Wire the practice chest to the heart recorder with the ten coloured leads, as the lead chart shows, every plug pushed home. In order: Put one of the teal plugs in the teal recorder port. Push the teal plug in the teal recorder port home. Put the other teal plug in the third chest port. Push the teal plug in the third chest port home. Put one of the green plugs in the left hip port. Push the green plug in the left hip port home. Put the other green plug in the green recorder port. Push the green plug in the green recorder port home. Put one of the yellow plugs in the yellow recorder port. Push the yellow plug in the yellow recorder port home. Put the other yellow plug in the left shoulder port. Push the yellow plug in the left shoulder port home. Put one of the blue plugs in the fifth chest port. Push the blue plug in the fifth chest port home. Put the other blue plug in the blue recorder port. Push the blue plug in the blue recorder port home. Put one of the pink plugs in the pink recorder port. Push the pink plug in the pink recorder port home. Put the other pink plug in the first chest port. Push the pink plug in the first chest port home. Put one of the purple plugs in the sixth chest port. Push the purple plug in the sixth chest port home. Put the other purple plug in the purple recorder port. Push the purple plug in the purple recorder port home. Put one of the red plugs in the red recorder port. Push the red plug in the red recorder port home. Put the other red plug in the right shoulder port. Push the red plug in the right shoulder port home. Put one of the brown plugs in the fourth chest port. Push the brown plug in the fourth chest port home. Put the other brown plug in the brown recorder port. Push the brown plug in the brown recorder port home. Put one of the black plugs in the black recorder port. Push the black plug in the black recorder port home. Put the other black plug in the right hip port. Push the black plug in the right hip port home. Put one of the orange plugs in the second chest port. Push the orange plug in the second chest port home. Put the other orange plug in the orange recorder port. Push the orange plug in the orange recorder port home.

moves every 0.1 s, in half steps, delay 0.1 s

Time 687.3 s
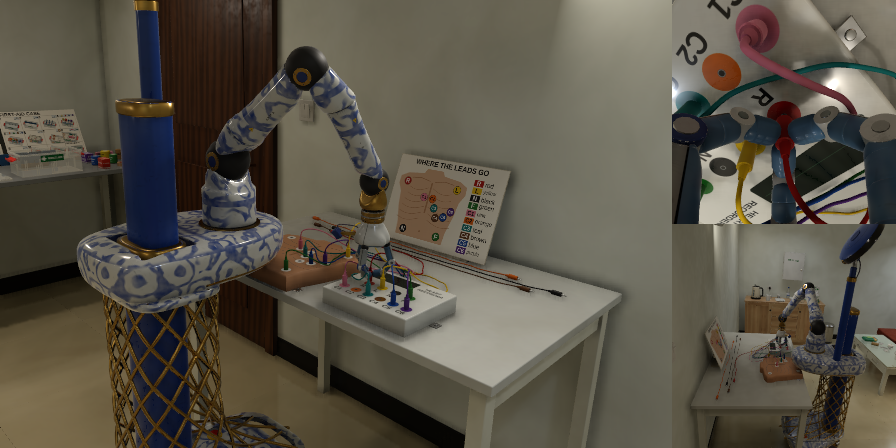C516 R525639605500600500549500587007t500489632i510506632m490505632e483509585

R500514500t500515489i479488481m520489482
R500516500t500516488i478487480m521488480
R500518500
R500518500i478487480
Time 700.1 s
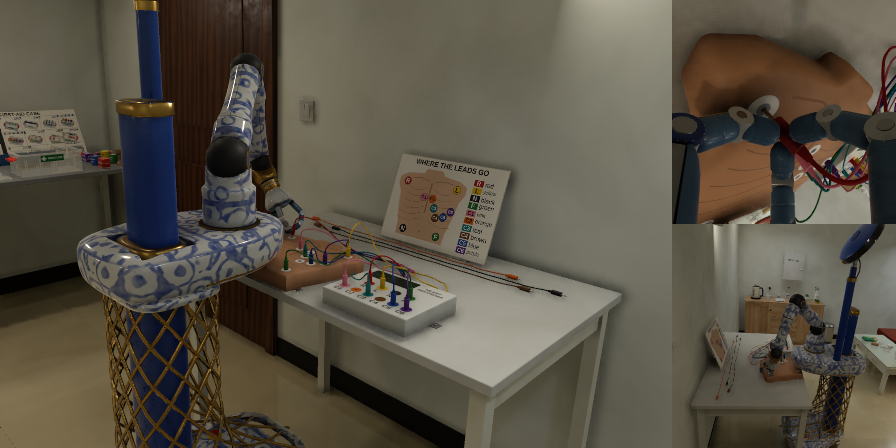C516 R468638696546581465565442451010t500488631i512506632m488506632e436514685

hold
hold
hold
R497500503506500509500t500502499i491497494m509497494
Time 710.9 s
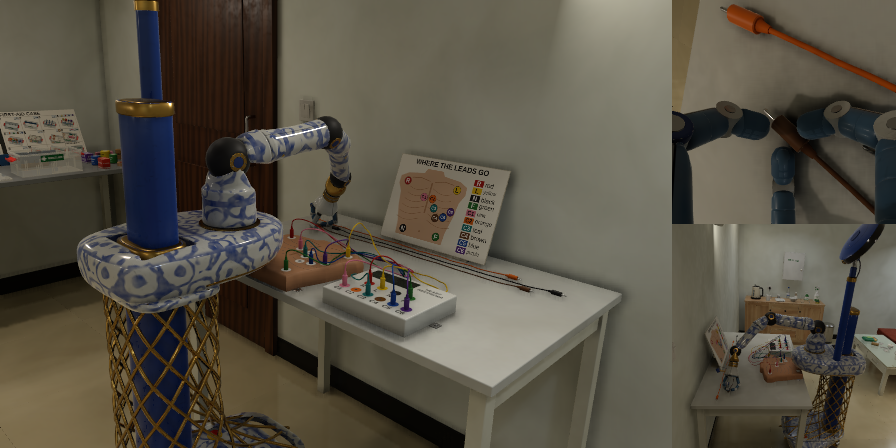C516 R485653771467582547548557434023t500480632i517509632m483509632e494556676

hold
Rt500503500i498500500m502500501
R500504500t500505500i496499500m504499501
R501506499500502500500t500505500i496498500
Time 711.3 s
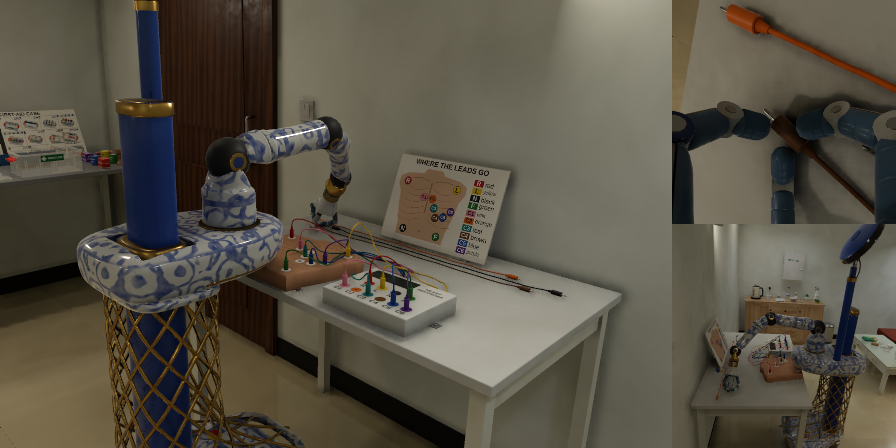C516 R485653771467582547548557434021t500481632i517509632m484508632e494556676

R501508501t500504500i496498500m505499500
R500508500t500504500i495499500m505499500
R500508500t500499500i496499500m505499500
R500506500t500500499i498501499m502501499
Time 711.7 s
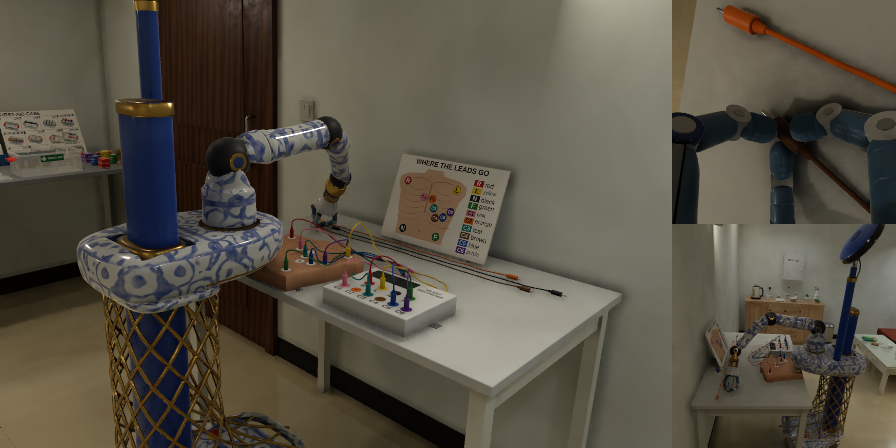C516 R485654771467582547547557433012t500486632i513506633m488505633e494556676

R500500500t500502498i496499497m504500497
R499488501t500503498i495499496m505500496
R499466499t500503499
R500444497
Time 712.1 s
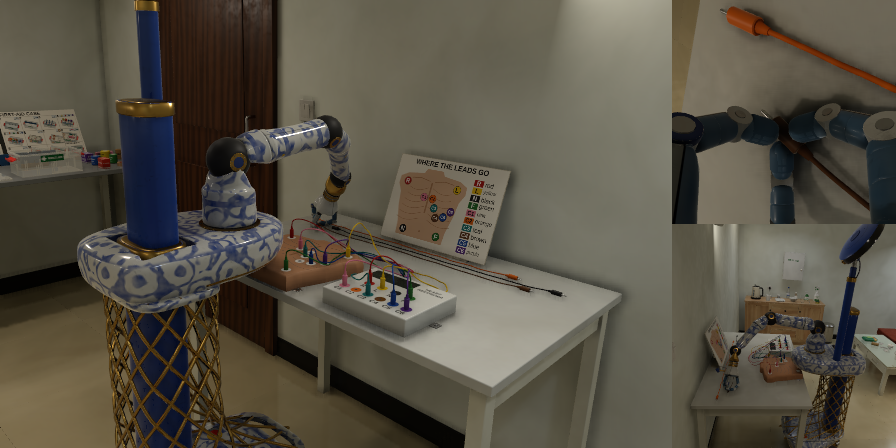C516 R485652771467582547548557433010t500487631i513505632m488505632e494555676

R500422494
R500404494
R500400494
R499408496
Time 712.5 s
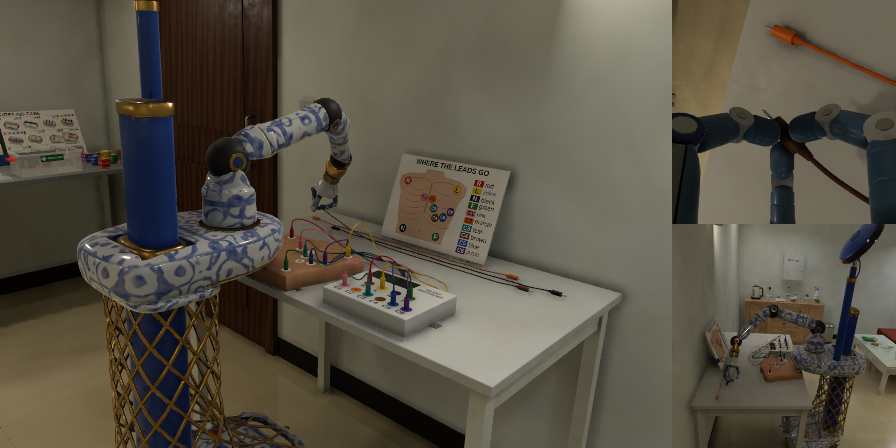C516 R485637770468582547548557433010t500488630i513506632m488505632e493543673

R499426496e496458479
R499444496
R500470497i494499497
R500490500m506499497
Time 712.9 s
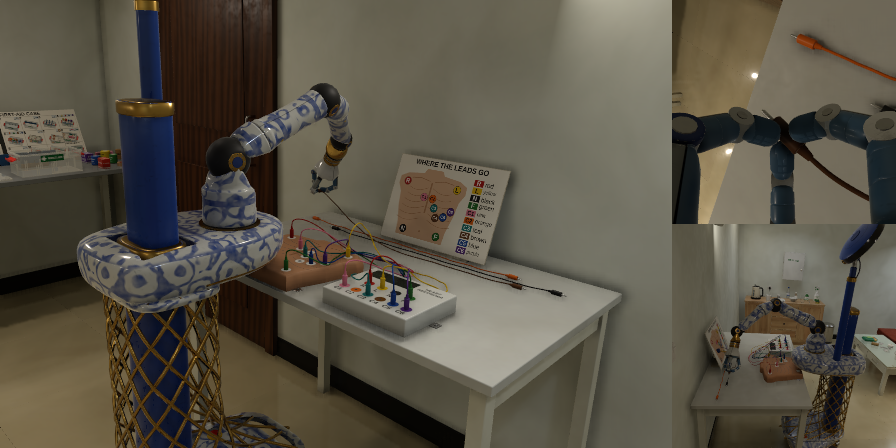C516 R485620769467582547548557433010t500488630i512506632m488505632e491532669

hold
hold
hold
hold
B500496500
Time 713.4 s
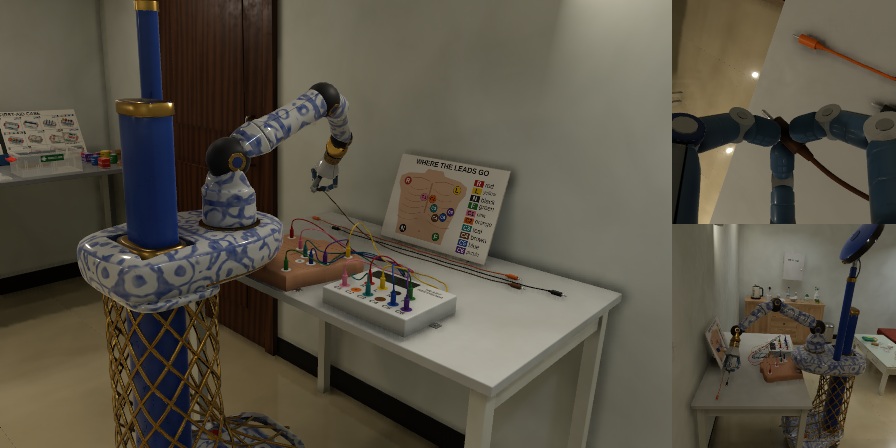C516 R485619769467582547548557433010t500488630i512506632m488506632e491532668

Rm506499496 B500487500
B500477500
R503498497501500501500 B500469500
R501498499 B500461500
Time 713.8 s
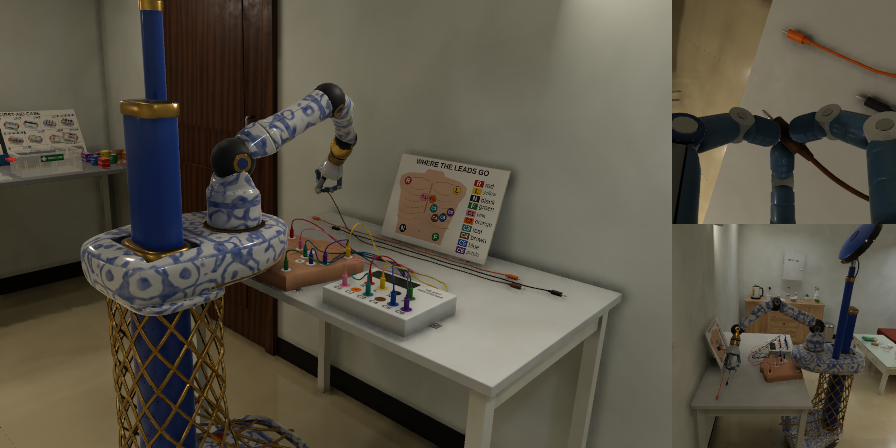C516 R490619764467582547548557433010t500488630i512506632m488506632e495532665

Rt500500501 B500454501
B500448501
B500444500
B500441500
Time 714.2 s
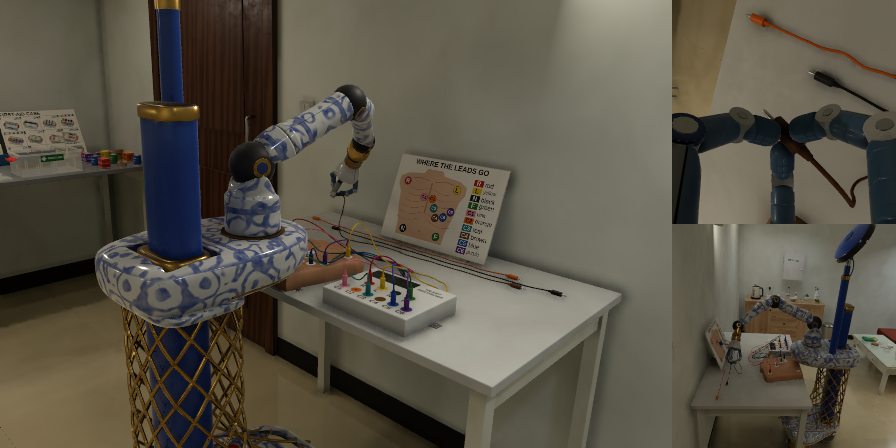C516 R505619750467582547547558434010t500488631i512506632m488506632e509532651

B501439500
Ri494499496 B501439500
B500442500
B500445501
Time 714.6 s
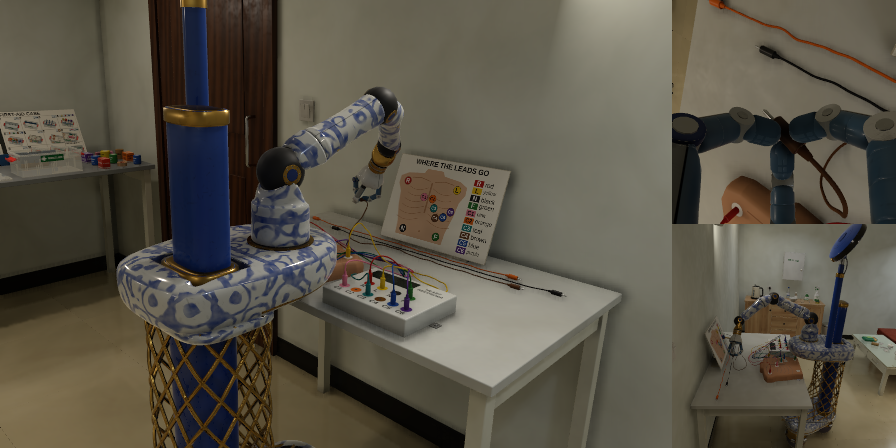C516 R524619732467582547547558434010t500488631i512506632m488506632e528532633

B500449501
B500455500
B500462500
B500471500
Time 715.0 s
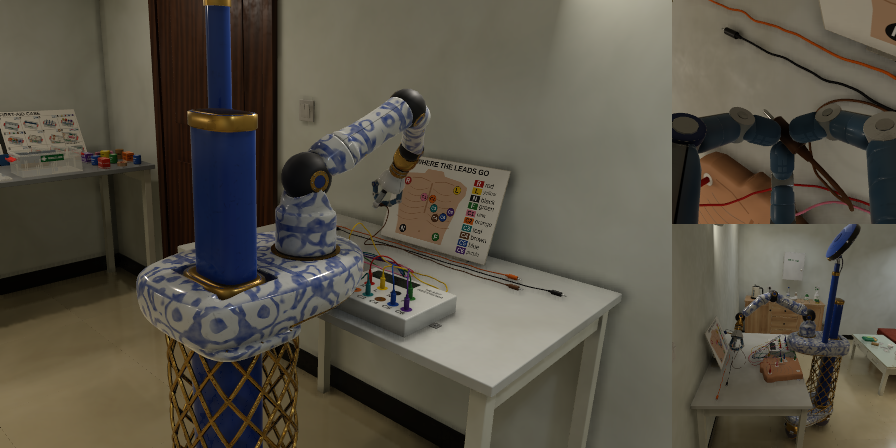C516 R539619717466582547547558434010t500488631i512506632m488506632e544532617

B500480500
Ri494500496 B500489500
hold
hold
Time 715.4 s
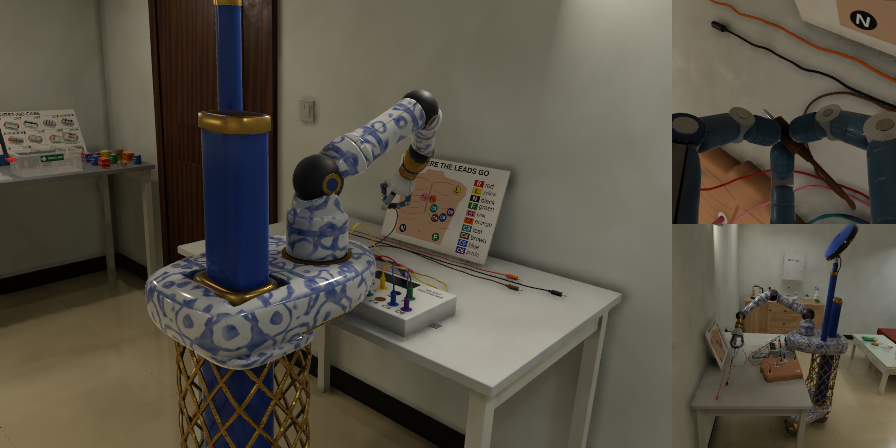C516 R544619712466582547547558434010t500488631i512506632m488506632e550532611

Rm506500496
hold
hold
Rm507499496
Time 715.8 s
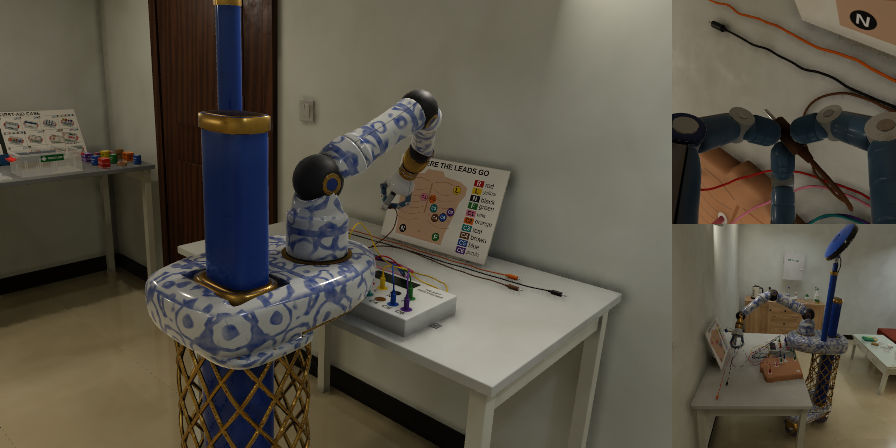C516 R544619712467582547548558434010t500488631i512507632m488506632e550532611

hold
hold
R483498483493498496500
R464498466486496489500i494498497
R447496449479494484500
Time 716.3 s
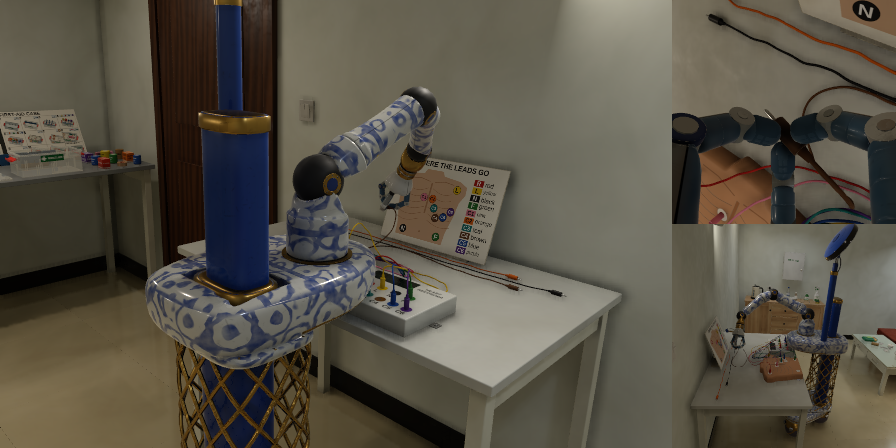C516 R542619711467583545549556433010t500488631i512507632m488506632e549530611

R436496437473492481500
R430496431471492478500
R427498429471492476500
R427498429471490476500e418448508
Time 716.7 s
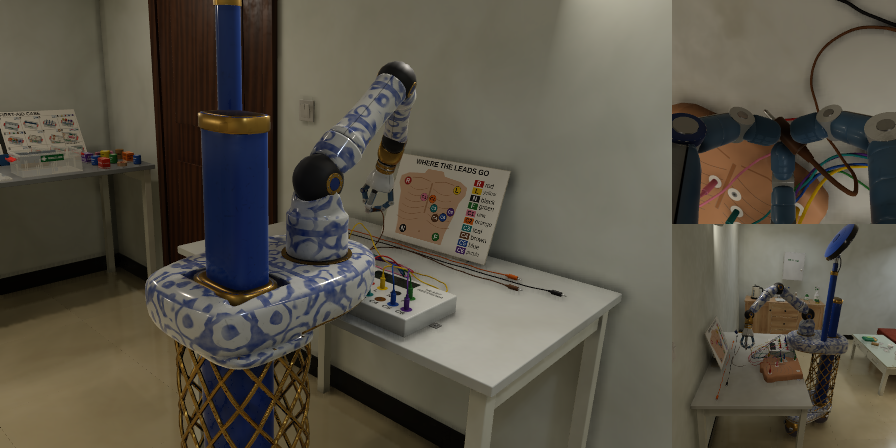C516 R530619697477593529558537428010t500488631i512507632m488506632e536516612

R427496429471490476500e421458508
R424498429471492476500e418464508
R424498429469492474500
R424498429471490473500
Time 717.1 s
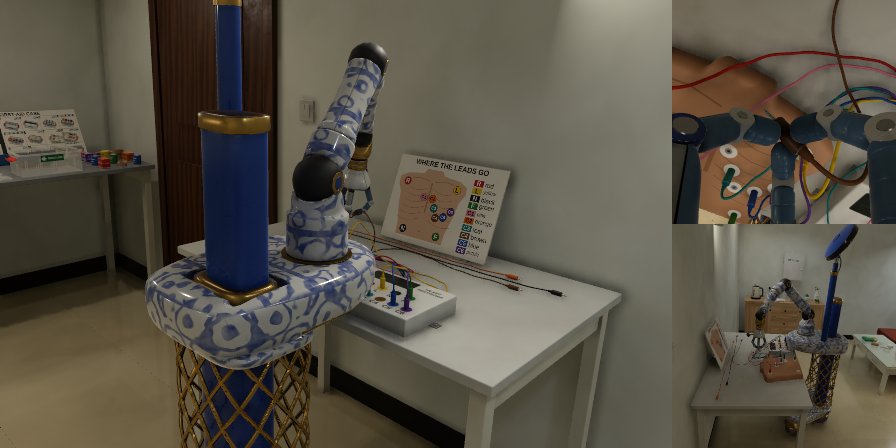C516 R512619679496600506568507427010t500488631i512507632m488506632e519506613

R424498429472490474500
R424500429473492473500
R424500429472492471500
R423500427472490471500e438506516
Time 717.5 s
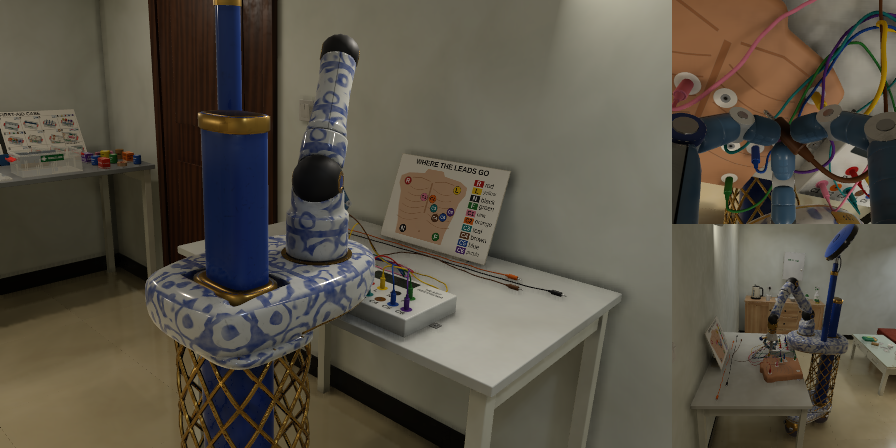C516 R497619663516598486571479433010t500488631i512507632m488506632e502501614

R424504429473490473500e438512519
R431520433475492471500e418524527
R437538441475492471500e399540532
R454554459480494477500e401552533
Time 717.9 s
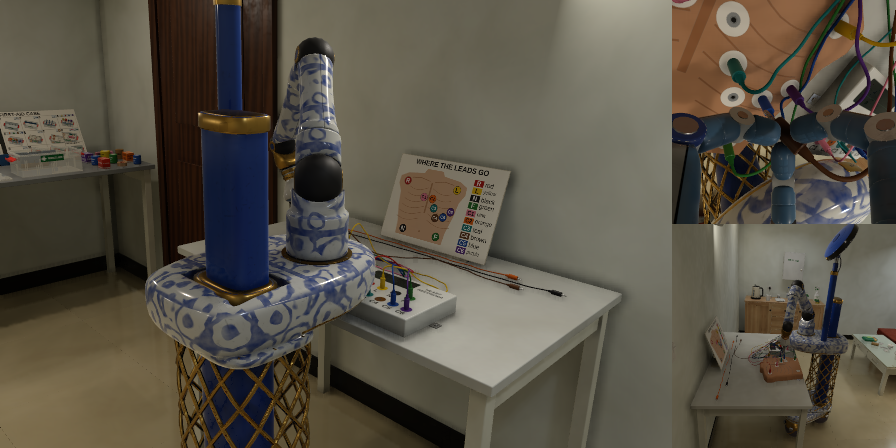C516 R483622647537588471569453444010t500488631i512507632m488506632e486504617

R471564473486494483500m506499497e415556530
R485558487493496490500e438546522
R494544494e459530512
R500522500t500500499m507499496e480514505
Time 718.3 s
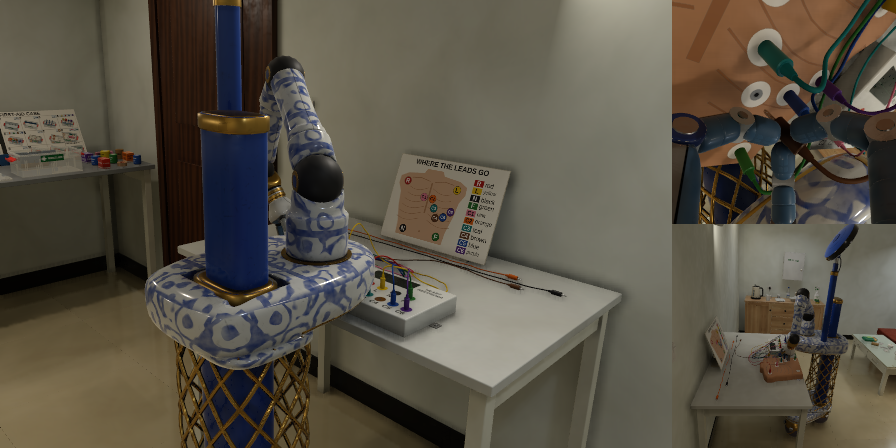C516 R477634642547581464564441451010t500488631i512507632m488506632e468515624

R500506500
hold
hold
Rt500500501m506500497
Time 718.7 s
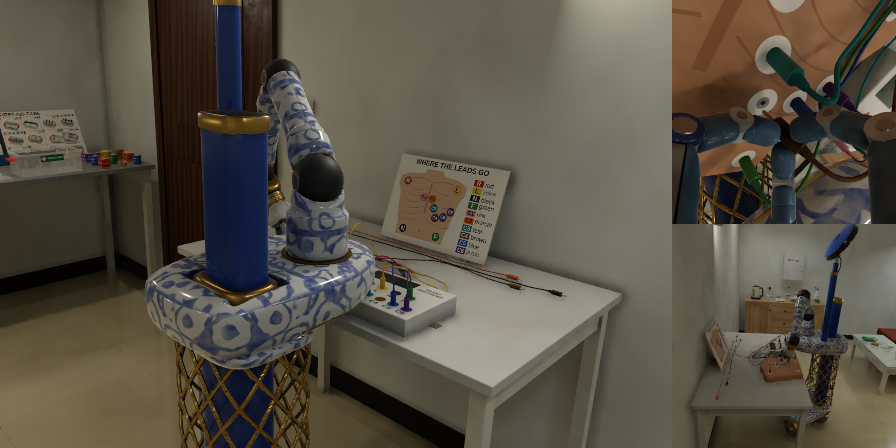C516 R477636642547581465564441451010t500488630i512506632m488506632e465516624

hold
hold
R501498499
Ri494499497
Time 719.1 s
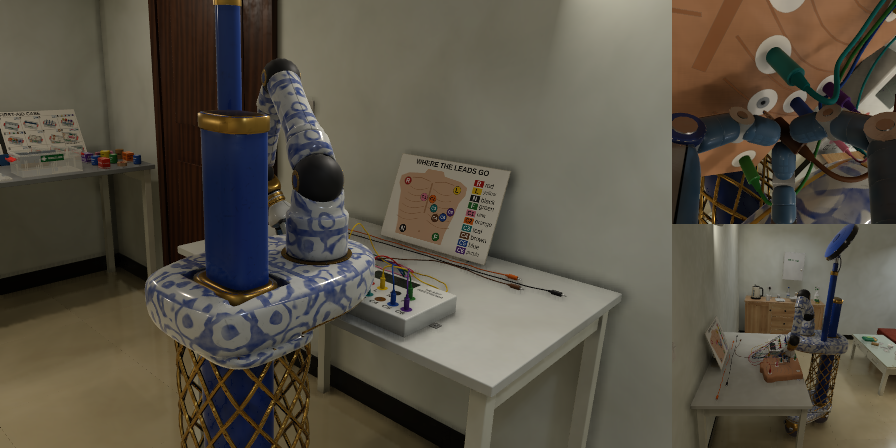C516 R477636642547581465564441451010t500488631i512506632m488507632e465516624

hold
R500500500m506499496
Ri493499496
R501502499
R504504499m506499497e493502499
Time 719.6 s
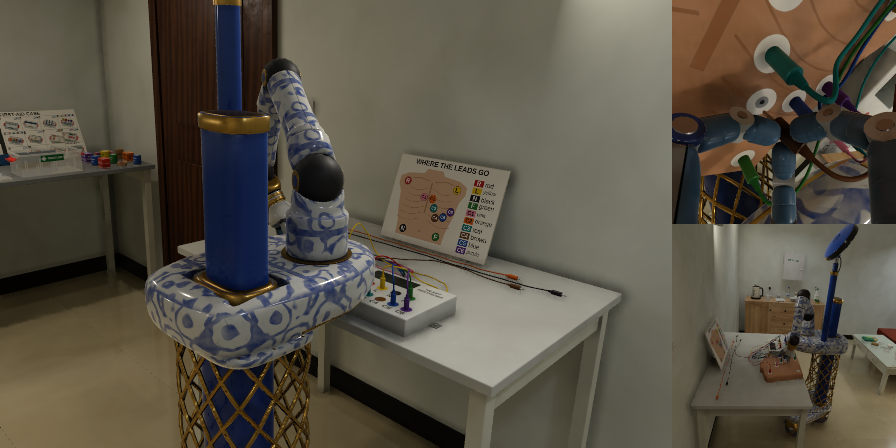C516 R477636642547581465564441451010t500488631i512506632m488507632e466516624

R504506499e487504498
R501508501e487506498
R501508501e489508500
R501506501e487506498
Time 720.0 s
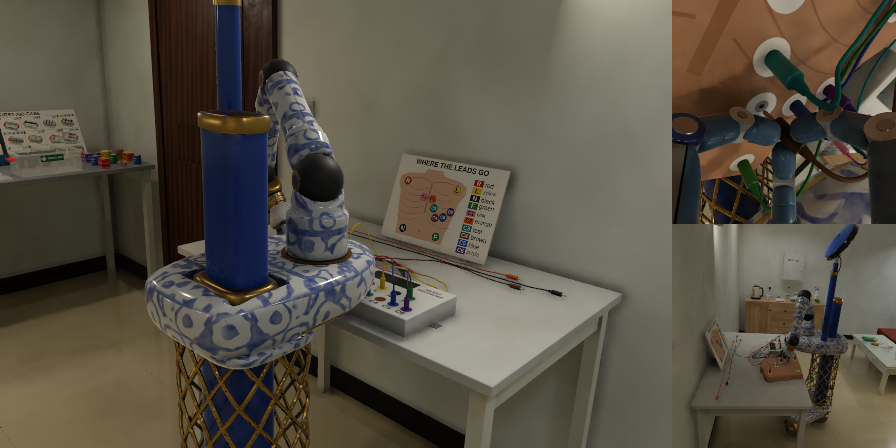C516 R478637642547581465564441451010t500488631i512507632m488507632e464517624

R503506497e486504497
R503506492e486502497
R501504493t500502499i494497497m506497497e487502496
R500504497e487502496
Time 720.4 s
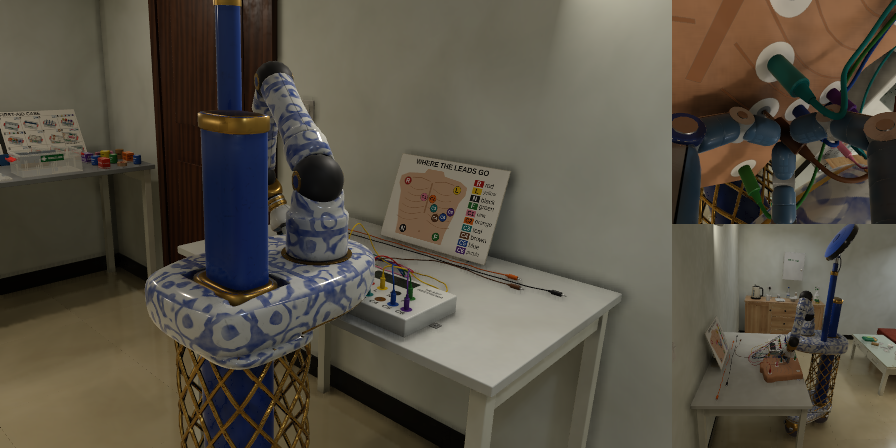C516 R478639641547581465564441451010t500488631i512507632m488507632e461518623

Re489504497
Rm506497496
hold
hold
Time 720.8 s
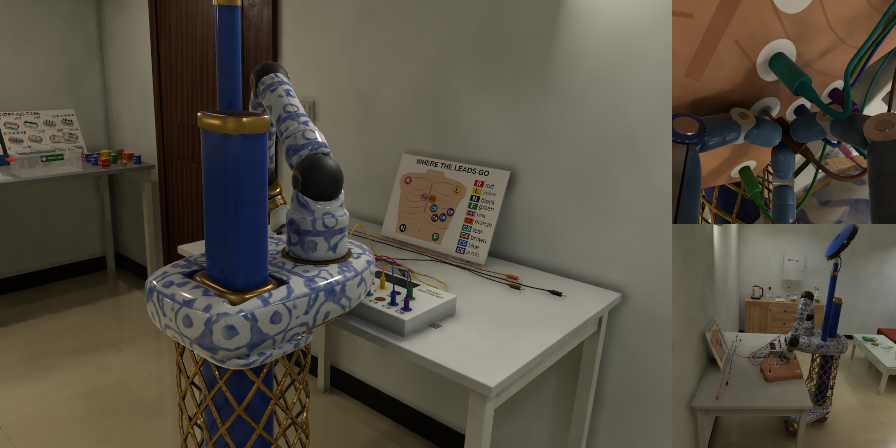C516 R478639641547581465564441451009t500489630i512507633m488506633e459518623

hold
R497502503506500509500t500503499i491495494m509496494e502488490
R494500506513500519500t500505497i487493490m513494490e504476482
R491500506515500521500
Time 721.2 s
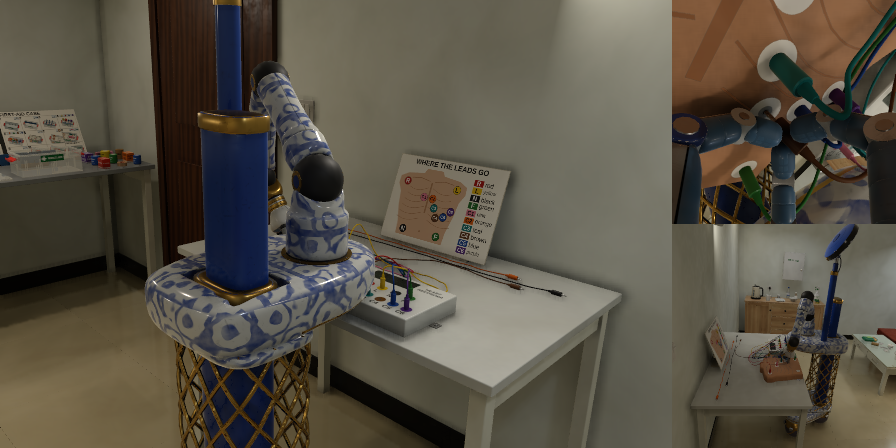C516 R478639641545582466566443450009t500490630i512507632m488506632e459517622

R493500507514500520500t500505498m513493491
R494504506510500513500
R497506503t500504498i486493491
R499508501t500504498
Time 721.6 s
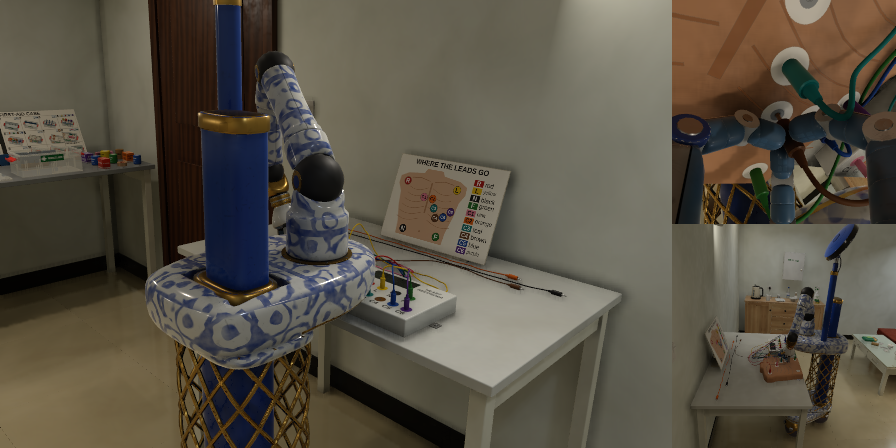C516 R476640642534591474572458445007t500492629i512506632m488505632e462512619

R500510500m514493490
Ri486493490
R500504500
hold
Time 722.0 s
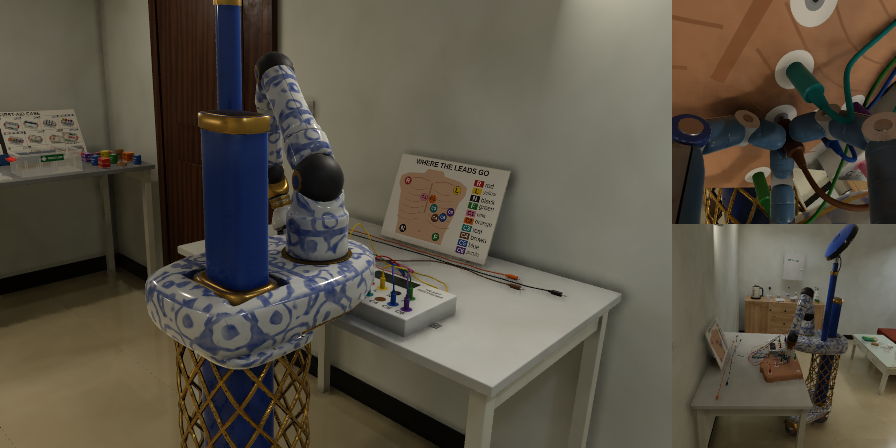C516 R476641642533591475572458445007t500492629i512506633m488505633e462513619

hold
R500502500t500508495i481490485m519491485
Ri481490484
R500500500t500504497i485493489m515493489
Rt500496501i495498496m505499496
Rt500491503i502503499m497503499
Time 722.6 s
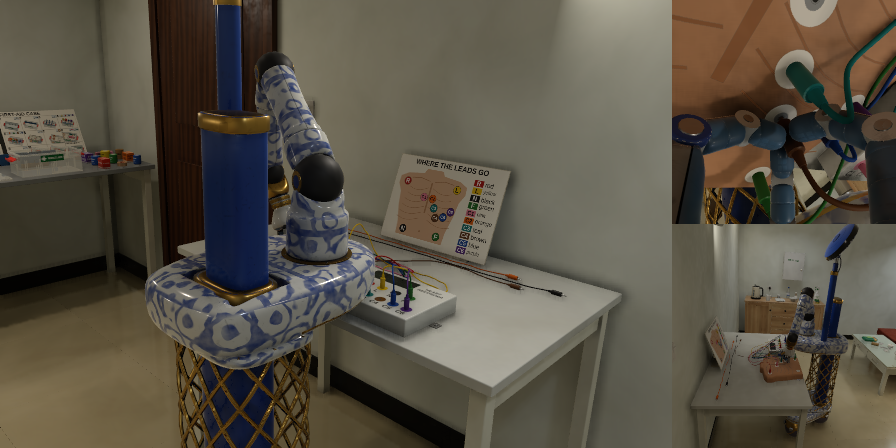C516 R476640642533591475572458445007t500492629i512506633m488505633e462512619

Rt500490504i503504500m496504500
Ri504504500m496505500
Rt500497501
Rm499501500
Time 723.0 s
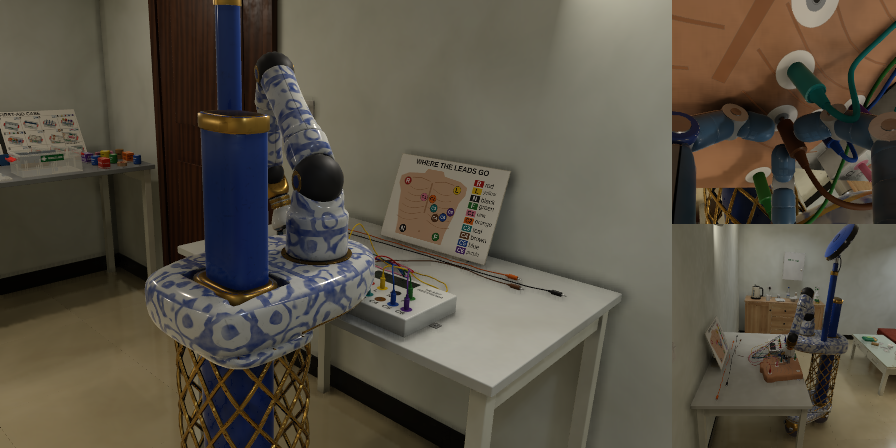C516 R476641643533591475572458445018t500483633i515509632m485508632e462513619

hold
Ri501501501
R500498500500500503500i500500501
R503498497510500513500
R506498497518500524500
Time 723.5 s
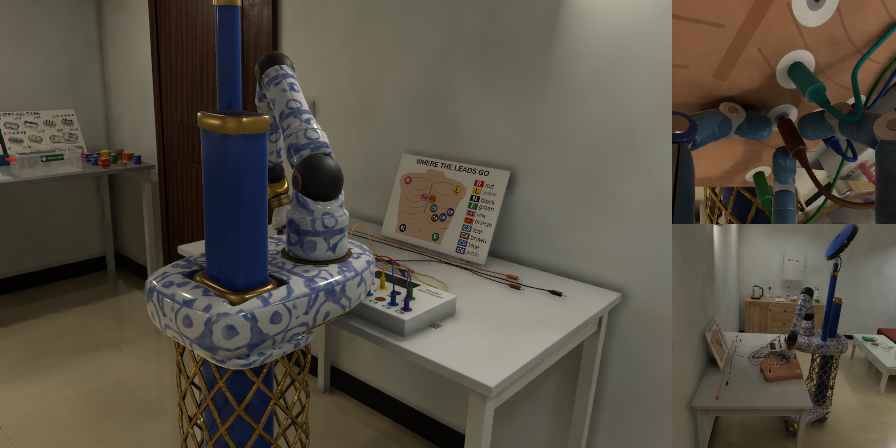C516 R476640642533591475573459445021t500482633i517510633m484509632e462512619

R506496494521500530500i499499500
R506496494522500531500
R506496494524500533500
R506498494521500530500
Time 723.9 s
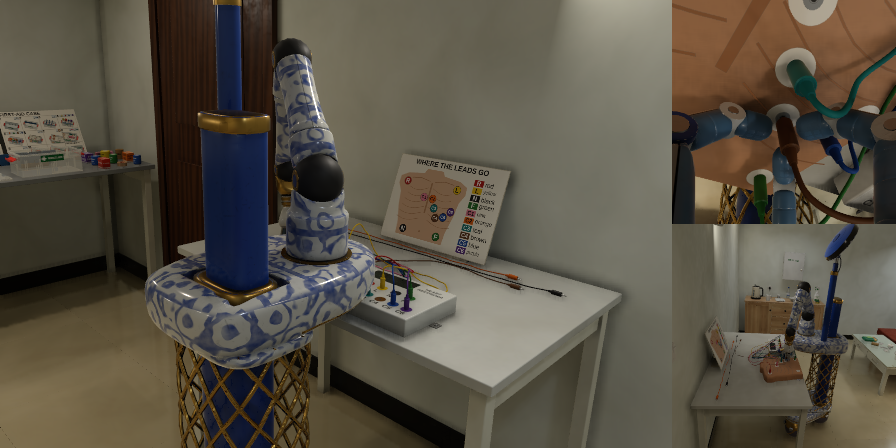C516 R477640642511599491579486440020t500482633i516509633m484509632e473504615

R506498497514500517500
hold
R499500501500500503500
R500500500t500503500i497498500m502499501
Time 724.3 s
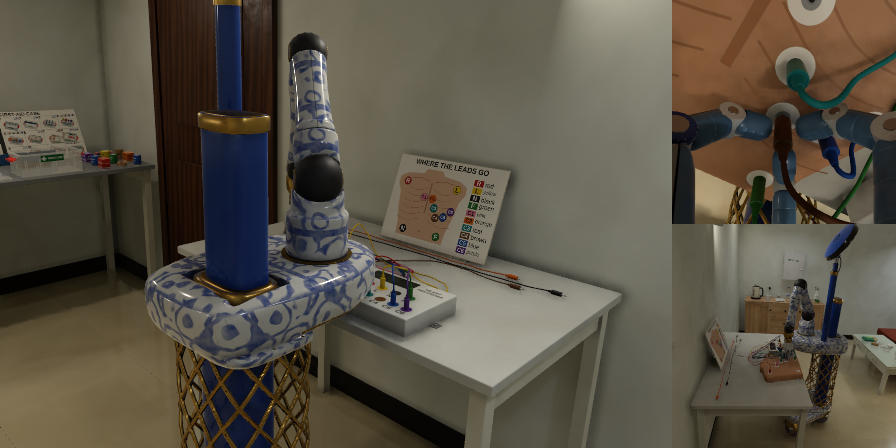C516 R477640642500600500580500440020t500482633i515509633m484509632e482501614

Rt500505500i495497500m504498501
Rt500505500m504497500
Rt500505500i495497500m505497500
Rt500500499i499499500m505497500
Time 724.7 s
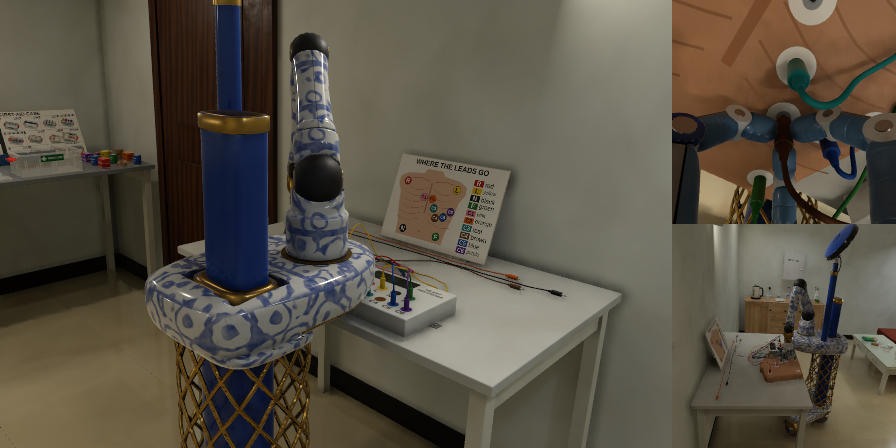C516 R477640642500600499580500440012t500486633i512507633m487507633e483501614

Rt500499499i500500499
Rt500504498i494496496m504497497
Rt500511494i486492489m511493490
Rt500514491i482490485m515491485
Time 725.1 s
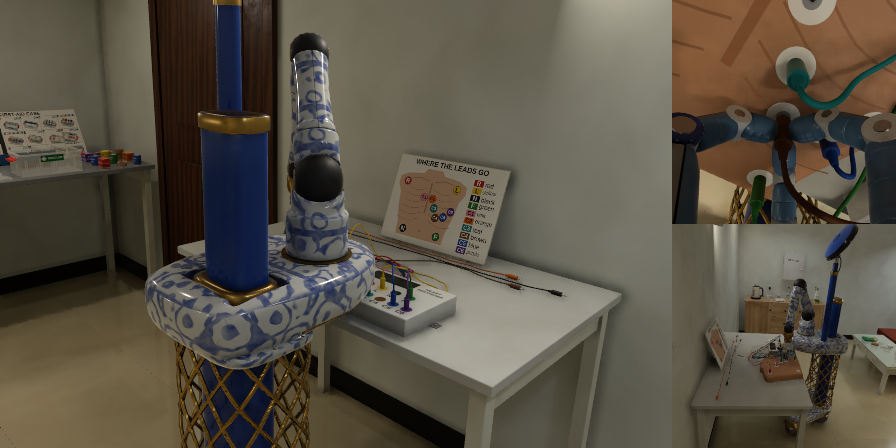C516 R477640642500600499580500440009t500486633i511507633m490506633e483501614

hold
Rm514491487
R499504499i484489486
R499508499
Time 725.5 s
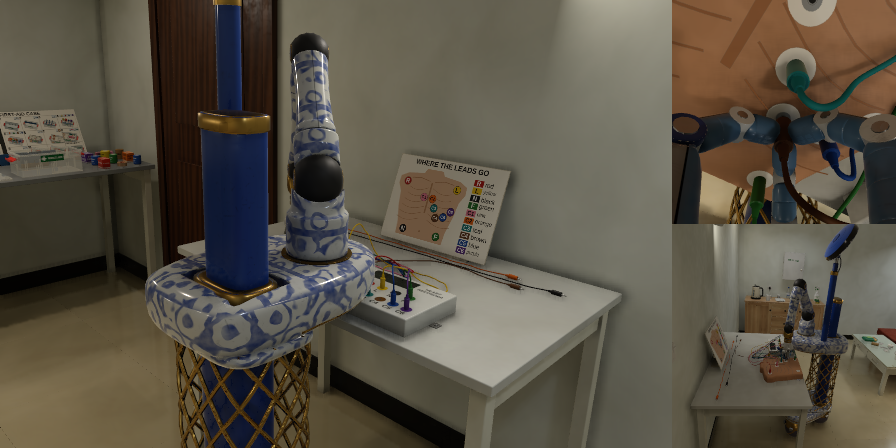C516 R477640642500600499580500440007t500488632i510506632m491506632e483501614

R500512500t500513491i483489485m515491486
R500516500t500514490i481488483m517490484
R500518497500500500500t500516488i479487481m519488482
R500518497t500517488i478486480m520488481
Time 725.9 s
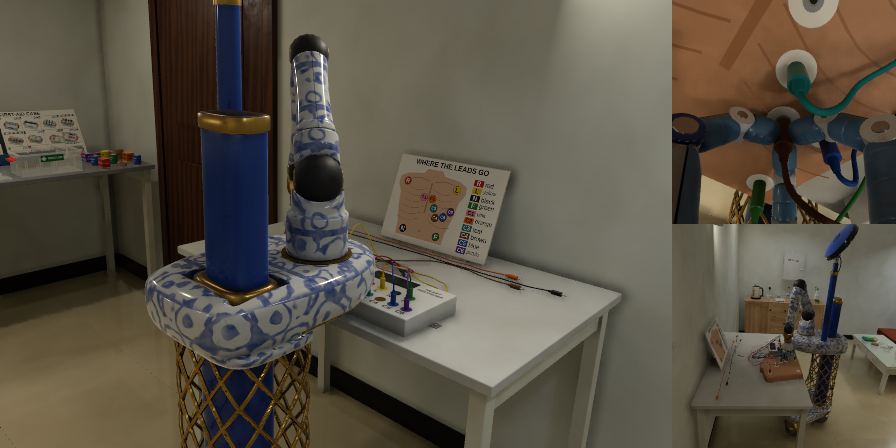C516 R477641642500600500580500440007t500488632i510506632m491506632e483502615

R500512497
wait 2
Rt500513491i482489485m516490486
R500508497t500505497i493496496m506496496
R500504497t500499500i500500501m500500501
Rt500499500i501501500m499501500
Rt500498500i502501500m498501500
R500502500t500498500i502501500m497501500
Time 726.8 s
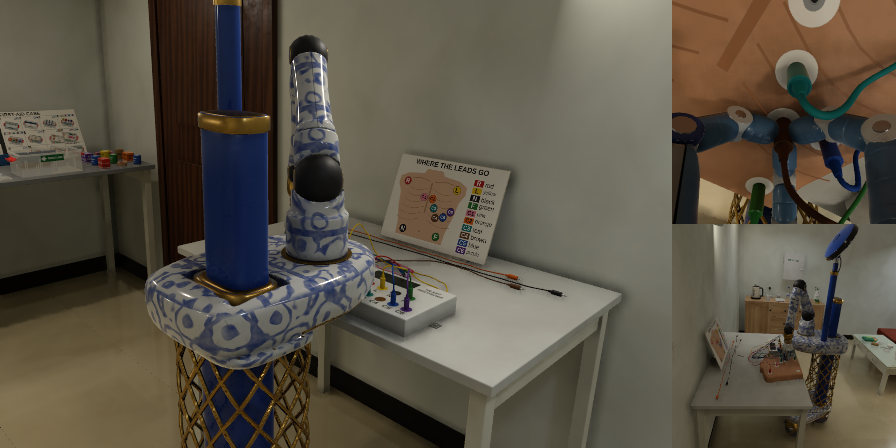C516 R477642642500600500580500440009t500486632i511507633m490506632e483502615

Rt500494500i505503500m494503500
R500500500t500493500i506503500m494503500
Rt500496501i504502500m495503501
R500496500t500499500
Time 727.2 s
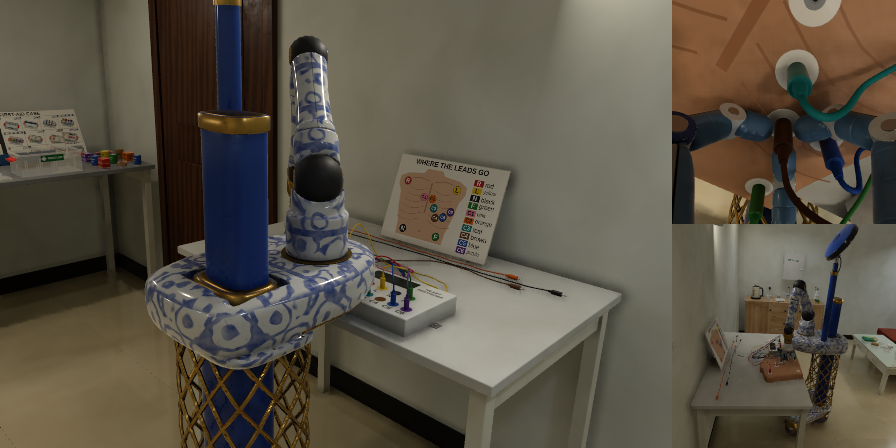C516 R477642642500600500580500440020t500481632i515509633m486508632e483503616

R500474500
R499450501500498500500
R496430504501484501500
R497420508503468506500
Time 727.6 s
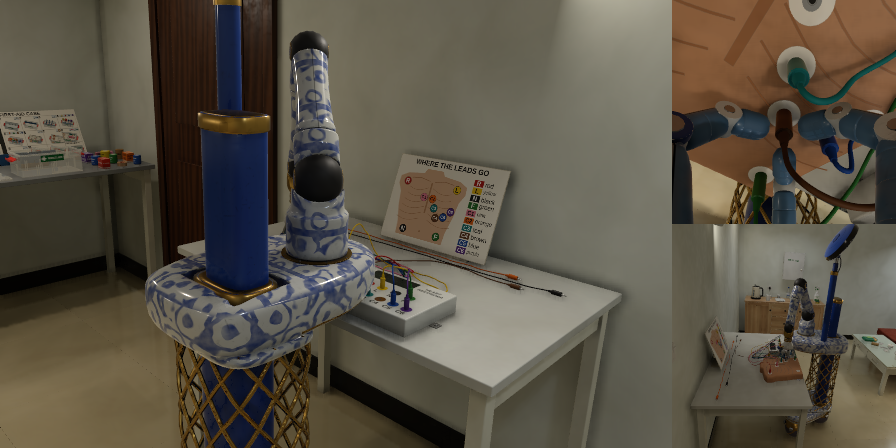C516 R477639642500600500580500440024t500480632i517510633m483510633e483499611

R527428507501456507500
R562446501501450507500t500503500i498498500m502498500
R586466499503446509500t500505500i496497500m504497500
R598482497501446510500t500505500m504497500
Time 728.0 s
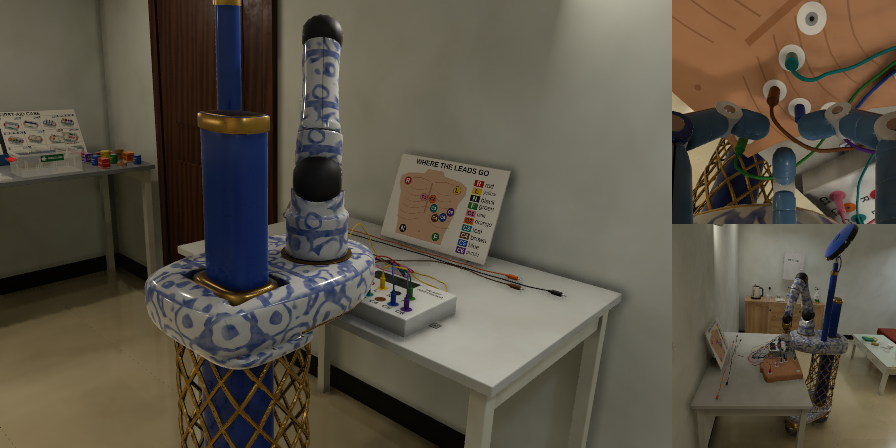C516 R482622643495600502594505467023t500480632i517510633m483510633e493491599

R602492495498446510500t500501500i499499499m502499499
R602498495498446510500t500502498i496498497m504498497
R603500497500446508500t500499500i499500500m501500500e574516498
R603502497499448507500t500502499i496498498m504498498e572522499
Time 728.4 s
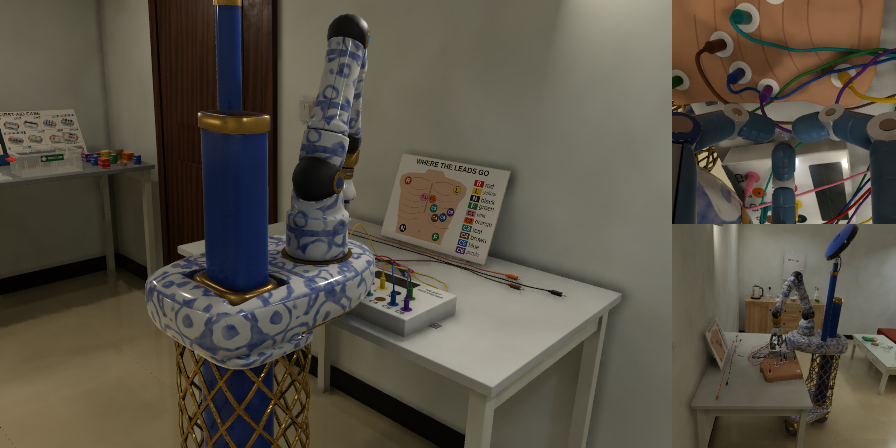C516 R504619643487599499599513507014t500484632i513507632m487507632e508491595

R603502497496448507500t500504498i494497497m506497497
R602500495496446507500t500506497i492495495m508495495
R602500495496446507500t500499501i501501501m499501501
R602500495494448506500t500498503i505503504m495503504
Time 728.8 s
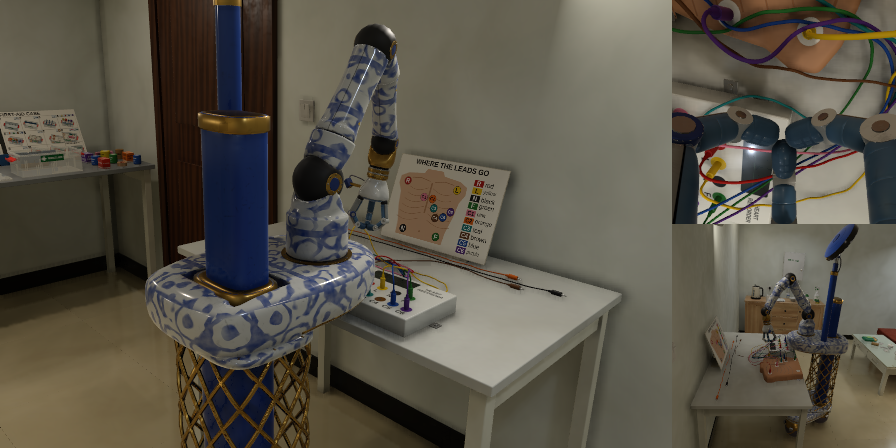C516 R526619642482598491587520545003t500488630i507504629m493504629e523497595

R602502498493448504500t500497503
R600502497491446506500m497502502
R600500497491446506500
R599500498491448503500
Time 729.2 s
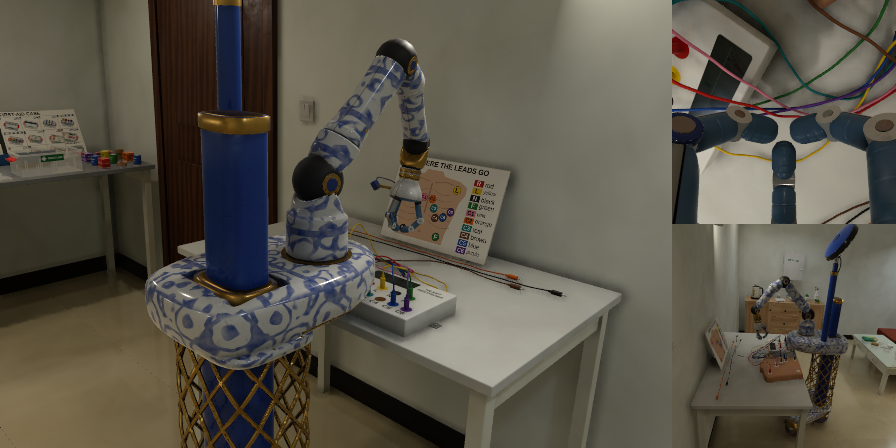C516 R548619641483596480562527574012t500486632i512507632m488507633e535505598

R599500498491446503500
R599502498490446501500
R598504497492446500500
R596508498490446498500
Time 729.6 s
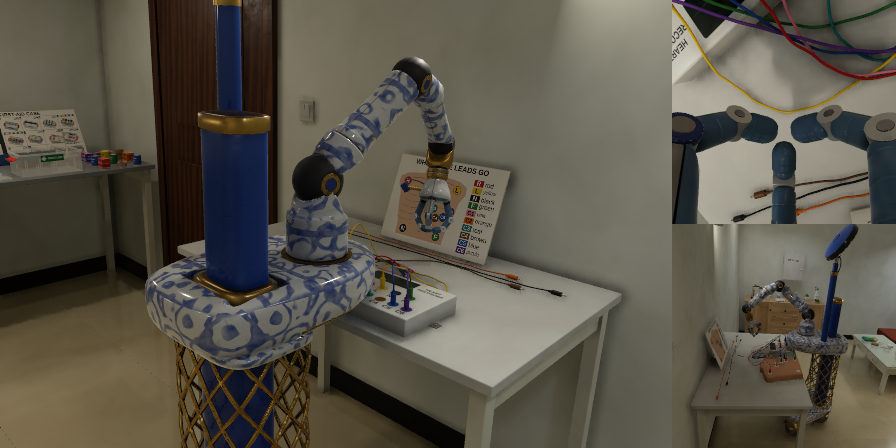C516 R567619640488595470532532589012t500486632i512507633m488507633e544515601

R592516500490446498500
R591526501492446497500
R588536501492446494500
R585544501492446494500
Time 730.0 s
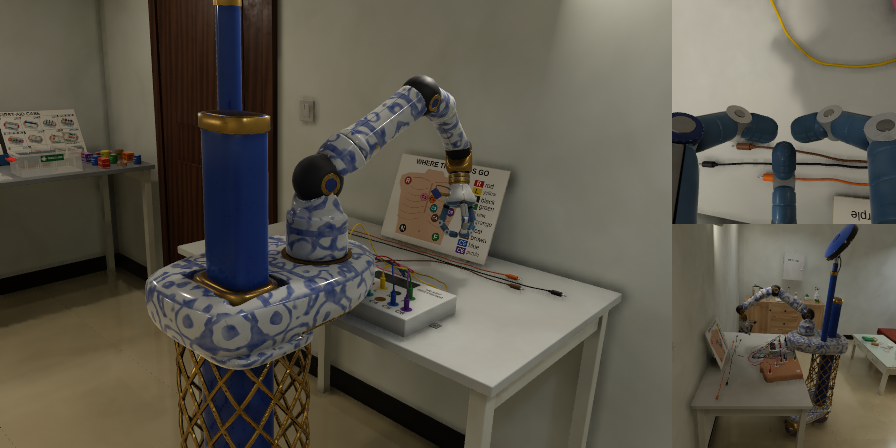C516 R589622639501592461494539592012t500486632i512507633m488507633e551525604

R583550502492446494500
R582552501492446494500
R575548502493448493500
R566544502496454493500e517534497
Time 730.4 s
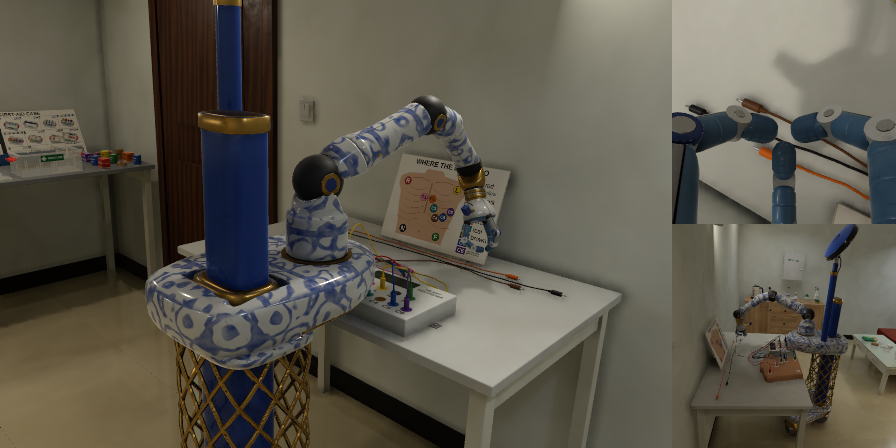C516 R611633638521589459457545578012t500486632i512507633m488507633e555536607

R552536502496462493500
R538526502497472494500
R518512504500484494500
R506504503
